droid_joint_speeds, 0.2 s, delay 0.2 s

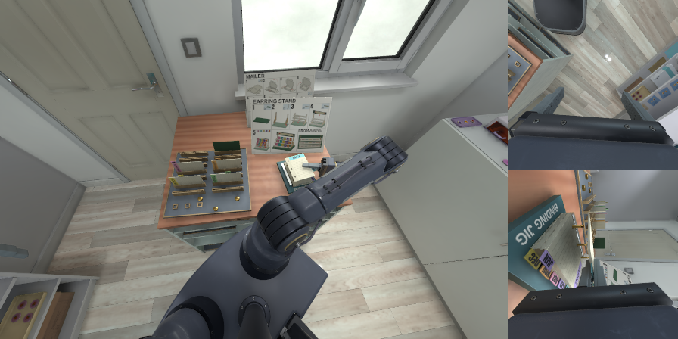R joints 108 59 18 73 41 98 -65, 174 -564 83, 84 53 -12, 7 12 99, 3. L joints 3 19 -9 82 -17 76 -8, 471 357 301, 0 0 -100, 0 100 0, 110. Torso joints 573. Base. Head -46 56. Camera 21 -53 755, 39 -40 -83, -72 -69 0

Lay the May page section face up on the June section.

[0.00, 0.00, 0.00, 0.00, 0.00, 0.00, 0.00, 1.00, 0.00, 0.00, 0.00, 0.00, 0.00, 0.00, 0.00, 0.00, 0.000, 0.000, 0.000, 0.00, 0.00, 0.00]
